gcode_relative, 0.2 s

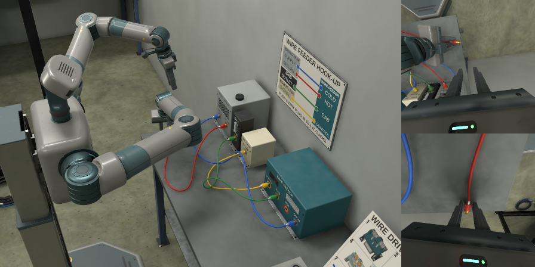R 510 328 15, 8 33 -94, -97 23 0, 28. L 574 395 229, 19 0 -98, 0 100 0, 32. Base. Camera 51 -1278 1364, 29 72 -63, 93 -37 0

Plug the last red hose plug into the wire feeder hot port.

T1 G91 G1 X0.0 Y0.3 Z0.9 A0.0 B0.0 C0.0 S0.0
